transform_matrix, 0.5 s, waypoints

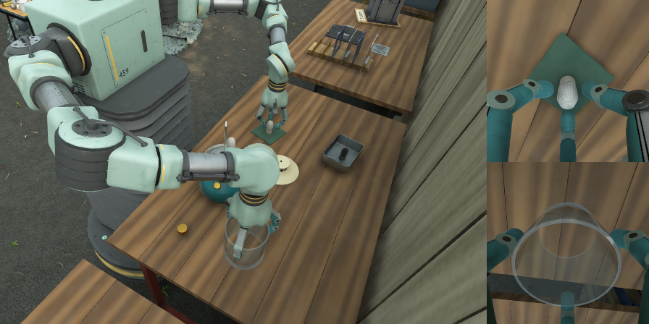R 582 -205 124, 0 0 -100, 93 -37 0, 104, tips 0 -61 147, 51 29 147, -52 29 147. L 435 286 54, 0 0 -100, -60 -80 0, 37, tips 0 26 147, 23 -13 146, -23 -13 146. Base. Camera 707 -574 790, -26 63 -73, 88 46 7
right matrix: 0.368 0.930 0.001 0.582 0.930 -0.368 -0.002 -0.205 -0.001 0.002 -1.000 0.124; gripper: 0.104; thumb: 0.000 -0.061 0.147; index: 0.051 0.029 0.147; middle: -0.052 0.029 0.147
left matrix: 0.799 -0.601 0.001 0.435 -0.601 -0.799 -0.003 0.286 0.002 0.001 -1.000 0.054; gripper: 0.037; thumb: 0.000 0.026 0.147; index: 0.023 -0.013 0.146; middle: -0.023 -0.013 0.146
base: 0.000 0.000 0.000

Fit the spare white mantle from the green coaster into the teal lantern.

right matrix: 0.361 0.932 -0.001 0.581 0.932 -0.361 -0.005 -0.205 -0.006 0.001 -1.000 0.125; gripper: 0.089; thumb: 0.000 -0.050 0.147; index: 0.034 0.020 0.146; middle: -0.035 0.022 0.146
left matrix: 0.799 -0.602 0.000 0.436 -0.602 -0.799 -0.003 0.286 0.002 0.002 -1.000 0.049; gripper: 0.029; thumb: 0.000 0.021 0.147; index: 0.020 -0.011 0.146; middle: -0.019 -0.011 0.146
